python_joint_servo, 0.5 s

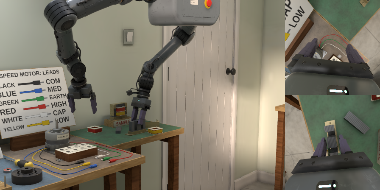R joints 54 27 -112 87 -31 -18 -131, 337 -55 61, 0 33 -94, 100 -1 0, 42. L joints 28 69 -70 111 -39 -19 -130, 341 284 168, 17 -30 -94, -87 -49 0, 94. Torso joints 658. Base. Camera -1145 1439 507, 69 -71 -14, -72 -69 0
right.servo_j([0.937, 0.467, -1.959, 1.510, -0.547, -0.312, -2.294])
right.gripper.move(0.042)
left.servo_j([0.482, 1.205, -1.216, 1.936, -0.687, -0.331, -2.263])
left.gripper.move(0.094)
torso.move(0.658)
base.move(0.000, 0.000, 0.000)

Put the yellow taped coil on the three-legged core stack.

right.servo_j([0.970, 0.526, -1.952, 1.604, -0.576, -0.334, -2.271])
left.servo_j([0.482, 1.203, -1.216, 1.936, -0.688, -0.332, -2.262])
